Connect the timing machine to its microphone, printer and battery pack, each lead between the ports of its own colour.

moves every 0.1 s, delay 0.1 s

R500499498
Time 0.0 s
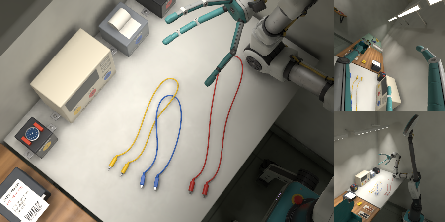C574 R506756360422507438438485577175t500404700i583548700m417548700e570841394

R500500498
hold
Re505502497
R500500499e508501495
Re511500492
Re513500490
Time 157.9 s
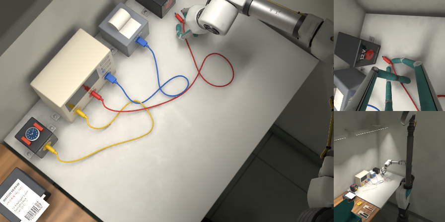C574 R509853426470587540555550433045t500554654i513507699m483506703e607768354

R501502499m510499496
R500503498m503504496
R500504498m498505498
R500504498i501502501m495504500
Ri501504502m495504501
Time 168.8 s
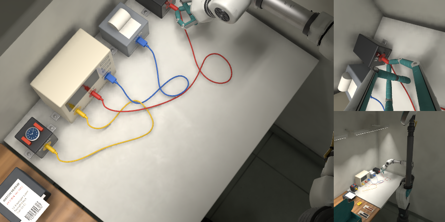C574 R506845431456582537562557447032t500554654i507501697m493502697e610770353

R495497501
hold
R496497499501499501500
hold
hold
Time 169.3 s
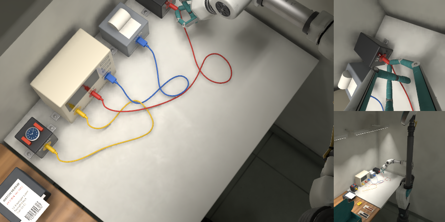C574 R506845432455582535565557450033t500554654i507503697m493504697e609770353

R495497500
R493497501
R492496502
R492496502
hold
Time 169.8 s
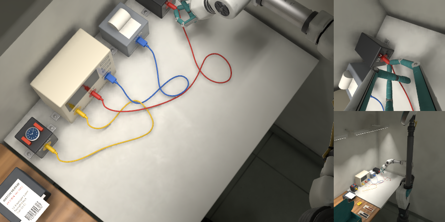C574 R505845432455582535565557450033t500554654i507504697m493504697e609770353

hold
hold
R498499498
R501500496
R504501495
R505502494
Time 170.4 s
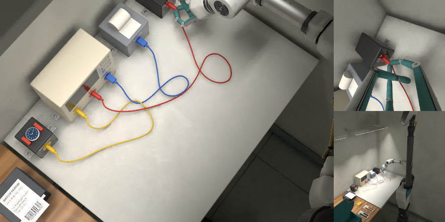C574 R505845432455582535565557450034t500554654i507505697m493504697e609770353

R505501494i483496494m516494493
hold
hold
hold
hold
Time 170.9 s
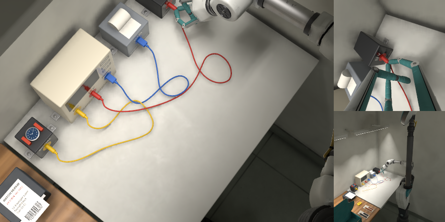C574 R506845431454581535565558451031t500554654i506500697m494499696e611770353

hold
Ri516509500m482511502
Ri513508497m483510500
Ri512506496m483509500
Ri511507501m488508501
Ri505505505m497505503
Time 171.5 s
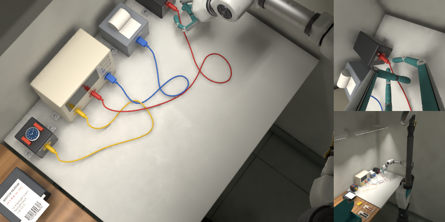C574 R506846431454582535565558451051t500554654i518507694m479508696e611770353

Ri502504505m502503503
Ri497500503m505500502
hold
hold
Rm501500500
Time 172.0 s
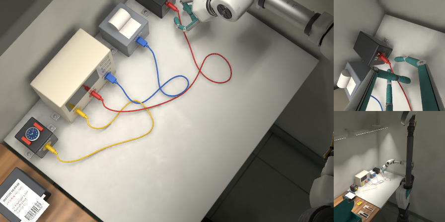C574 R506846431454582535565558451057t500554654i522512699m478513699e611770353

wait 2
R506488494
R512478489
R519468479
R523464468499500499500
R518466455
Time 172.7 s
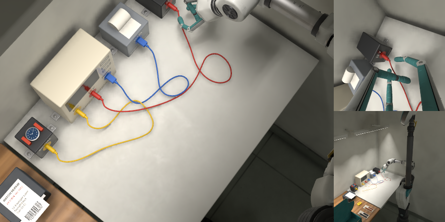C574 R510840427454581535565558451055t500554654i521512700m479512700e615770351

R510468444498500498500
R504471437498500497500
R500472435498500497500
R500473434498500497500
R499473435497500497500
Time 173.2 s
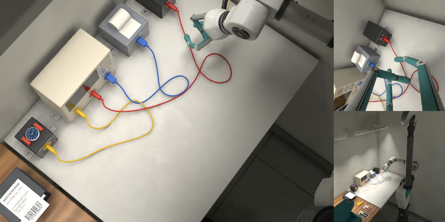C574 R513828406456583534566555450055t500554654i521512700m479512700e627769346

R499474438
R499476442497500497500
R499479448
R500481454498499498500
R500484462
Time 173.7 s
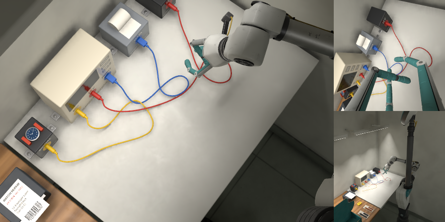C574 R513819383459586532568552448055t500554654i521512700m479512700e630769344

R500487469499500498500
R500492480
R500495488499500499500
hold
hold
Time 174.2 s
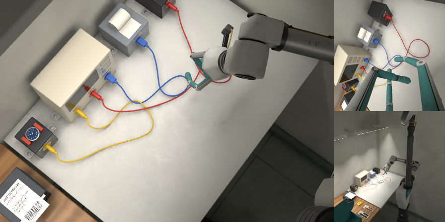C574 R513816374460587531569550447055t500554654i521512700m479512700e629768345

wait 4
R500499499
R499499499
hold
hold
hold
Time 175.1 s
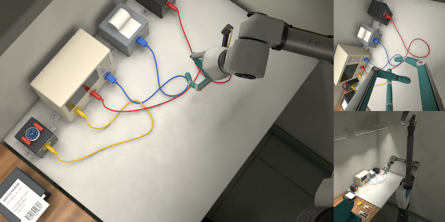C574 R513816374460587530569550447055t500554654i521512700m479512700e629768345

hold
hold
hold
hold
hold
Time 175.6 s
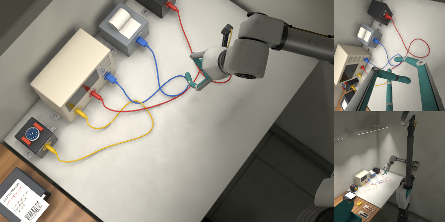C574 R513816374460587530569550447055t500554654i521512700m479512700e629768345

hold
hold
hold
hold
hold
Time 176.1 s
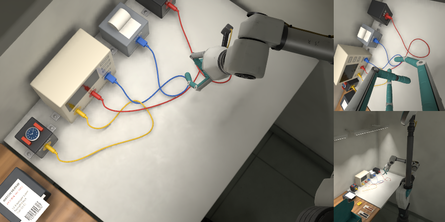C574 R513816374460587530569550447055t500554654i521512700m479512700e629768345

done
